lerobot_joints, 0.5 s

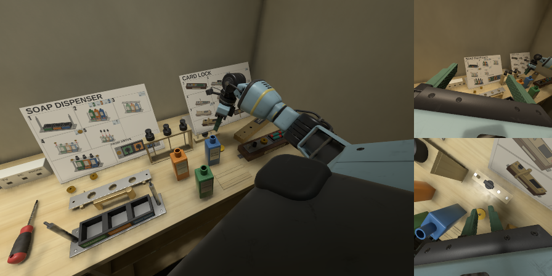R joints 72 53 -29 71 -107 94 -30, 564 -483 105, 14 24 -96, 54 -83 -13, 24. L joints 43 51 18 133 -97 56 -9, 474 283 421, 76 -65 -7, -65 -75 -14, 110. Torso joints 425. Base. Head -43 42. Camera 166 -56 560, 55 -50 -67, -68 -74 0
{"right_j1.pos": 71.6, "right_j2.pos": 53.2, "right_j3.pos": -29.0, "right_j4.pos": 70.5, "right_j5.pos": -107.4, "right_j6.pos": 93.7, "right_j7.pos": -29.6, "right_grip.pos": 22, "left_j1.pos": 43.2, "left_j2.pos": 50.9, "left_j3.pos": 17.6, "left_j4.pos": 132.9, "left_j5.pos": -96.6, "left_j6.pos": 56.4, "left_j7.pos": -8.6, "left_grip.pos": 100, "t1.pos": 424.8, "forward.pos": 0.0, "left.pos": 0.0, "turn_left.pos": 0.0, "pan.pos": -42.5, "tilt.pos": 42.2}

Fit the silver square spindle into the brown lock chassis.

{"right_j1.pos": 84.2, "right_j2.pos": 41.1, "right_j3.pos": -37.1, "right_j4.pos": 52.3, "right_j5.pos": -108.2, "right_j6.pos": 93.4, "right_j7.pos": -71.6, "right_grip.pos": 22, "left_j1.pos": 43.2, "left_j2.pos": 50.8, "left_j3.pos": 17.6, "left_j4.pos": 132.9, "left_j5.pos": -96.6, "left_j6.pos": 56.4, "left_j7.pos": -8.6, "left_grip.pos": 100, "t1.pos": 424.8, "forward.pos": 0.0, "left.pos": 0.0, "turn_left.pos": 0.0, "pan.pos": -42.5, "tilt.pos": 42.3}
